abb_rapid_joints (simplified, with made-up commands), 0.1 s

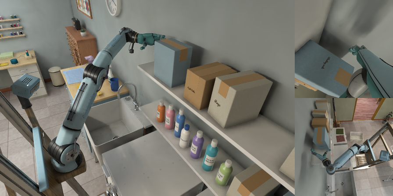R joints -25 38 20 42 -100 97 -9, 824 78 859, -8 -99 -8, 100 -8 -1, 96, tips 15 -37 107, 21 130 107, 4 130 108, -13 131 105, -31 124 85. Torso joints 856. Camera 231 -831 1247, 42 70 -57, 86 -51 0
MoveAbsJ [-24.8,38.1,20.0,41.5,-99.7,96.6,-8.9], v10, fine, tool0;
g_MoveTo 96.0;
Set_thumb [15.1,-36.5,106.6];
Set_index [21.0,130.0,106.8];
Set_middle [3.8,130.4,108.4];
Set_ring [-12.7,130.6,104.6];
Set_little [-30.7,123.9,84.8];
Set_torso [856.5];

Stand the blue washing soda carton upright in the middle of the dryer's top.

MoveAbsJ [-21.3,36.2,20.0,44.7,-98.4,93.9,-7.8], v150, fine, tool0;
Set_thumb [14.6,-35.8,107.0];
Set_index [20.9,130.8,106.9];
Set_middle [3.9,130.5,108.3];
Set_ring [-12.6,131.3,104.2];
Set_little [-31.0,124.7,83.5];
